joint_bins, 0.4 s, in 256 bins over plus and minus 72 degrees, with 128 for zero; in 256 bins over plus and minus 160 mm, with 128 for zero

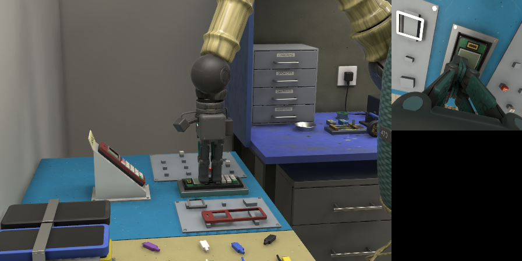R joints 146 1 24 121 -28 -31 42, 592 -39 39, 0 -1 -100, 3 -100 1, 0. Torso joints 526. Camera 753 1124 440, -11 -96 -25, -99 11 0

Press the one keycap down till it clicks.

130 129 129 128 129 127 128 0 127
